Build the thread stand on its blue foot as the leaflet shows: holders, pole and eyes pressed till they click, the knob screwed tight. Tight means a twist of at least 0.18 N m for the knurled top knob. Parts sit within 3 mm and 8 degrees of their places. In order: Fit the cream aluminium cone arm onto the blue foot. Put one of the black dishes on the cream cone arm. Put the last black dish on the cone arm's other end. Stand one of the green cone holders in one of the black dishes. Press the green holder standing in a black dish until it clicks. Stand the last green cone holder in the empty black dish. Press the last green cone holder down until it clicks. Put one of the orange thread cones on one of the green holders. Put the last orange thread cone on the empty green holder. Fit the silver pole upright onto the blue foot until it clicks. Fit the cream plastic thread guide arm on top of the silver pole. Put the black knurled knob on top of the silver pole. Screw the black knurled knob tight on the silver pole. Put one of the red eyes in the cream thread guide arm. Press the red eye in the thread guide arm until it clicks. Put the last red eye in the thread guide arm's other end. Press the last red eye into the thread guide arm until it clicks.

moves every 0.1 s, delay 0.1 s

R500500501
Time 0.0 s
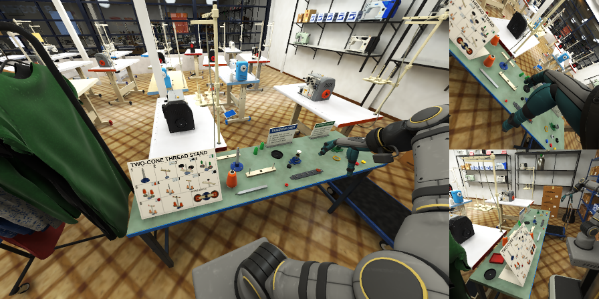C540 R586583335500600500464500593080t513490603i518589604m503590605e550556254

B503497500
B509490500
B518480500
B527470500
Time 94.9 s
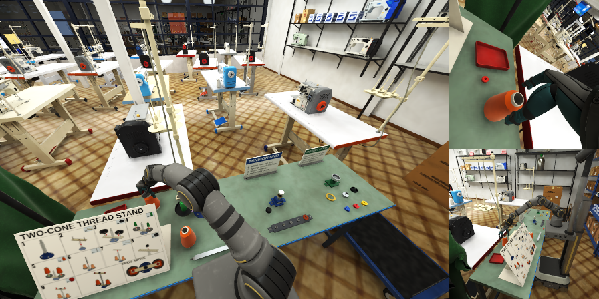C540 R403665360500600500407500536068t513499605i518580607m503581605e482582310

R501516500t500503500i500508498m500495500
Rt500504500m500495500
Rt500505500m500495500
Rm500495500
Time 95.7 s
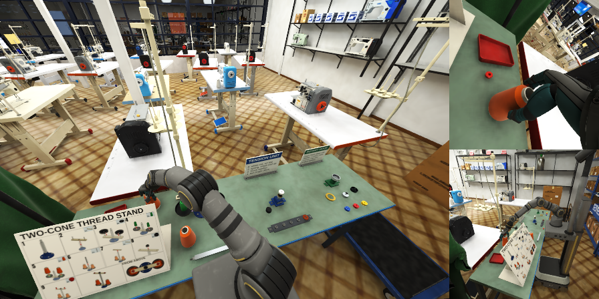C540 R403670360500600500407500536058t513508605i518587605m503569605e482584311

Rt500504500m500495500
Rt500501500i500499500m500499500
Rt500508499i500494501m500498499
Rt501516498i500489503m500495499
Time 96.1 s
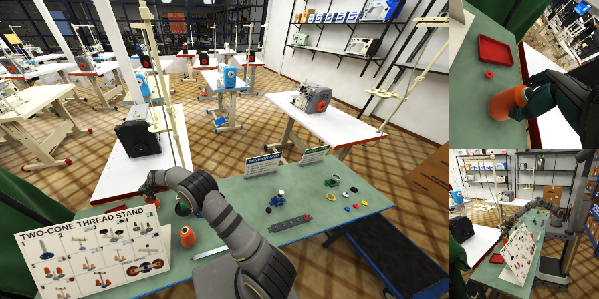C540 R403670360500600500407500536055t513509605i518586605m503567605e482584311

Rt501519497i500488502m500494498
Rt500516498m501492499
Rt500515497i500493500m501488497
Ri500495500m501485497
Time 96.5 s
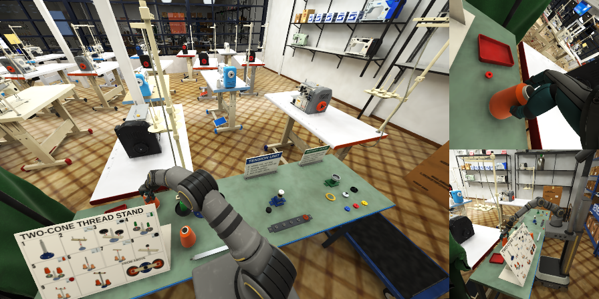C540 R403670360500600500407500536043t514516604i518574607m503570605e482584311

Rt499514497m501484497
Rt499515497
R501497500
R501490501
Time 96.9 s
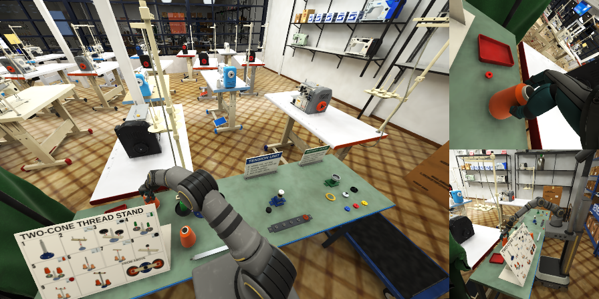C540 R403670360500600500407500536043t514514604i518572607m503568606e482584311

R502481500500501500500
R505471500500505500500
R509463498500510500500
R514456498500516500500
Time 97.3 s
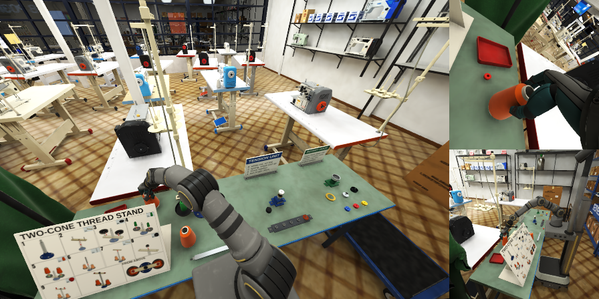C540 R403665360500600500408500538043t514514604i518572607m503568606e483580308

R517451497500520500500
R519448497500522500500e503468458
R520447496500523500500
R520447496500524500500t498516497i500498500m500486497
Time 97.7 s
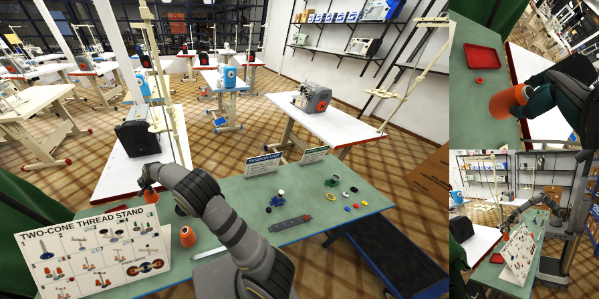C540 R408650359500600500417500556043t514514604i518572607m503568606e484570296

R520448497500523500500
R519451497500522500500
R518456498500520500500
R515464498500516500500
